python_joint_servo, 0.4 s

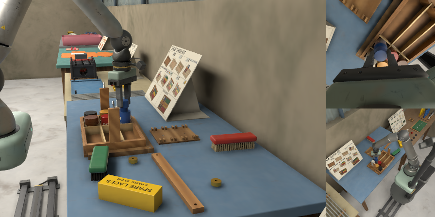R joints -16 22 1 117 -1 41 63, 466 127 113, 1 -1 -100, -71 -70 0, 35. Torso joints 517. Base. Camera 286 -1065 441, 26 92 -28, 96 -27 0
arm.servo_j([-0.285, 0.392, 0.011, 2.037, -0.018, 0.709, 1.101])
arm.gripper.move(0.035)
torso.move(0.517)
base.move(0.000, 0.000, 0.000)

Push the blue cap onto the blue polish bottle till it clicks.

arm.servo_j([-0.285, 0.417, 0.012, 2.045, -0.015, 0.679, 1.099])
arm.gripper.move(0.025)
